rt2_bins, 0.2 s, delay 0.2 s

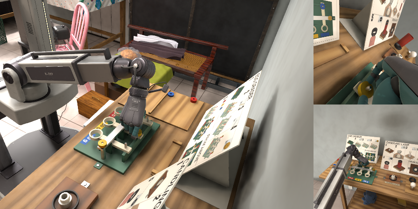R 676 3 56, 0 3 -100, 37 -93 -3, 7, tips 17 27 105, 18 67 105, 7 33 70, -8 29 65, -17 31 56. Base. Camera 1022 -488 658, -39 69 -61, 83 55 9

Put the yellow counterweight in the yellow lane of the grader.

0 128 129 127 128 128 128 234 128 125 130 128 131 129 128 128 128 128 128 129 128 128 127 128 128 128
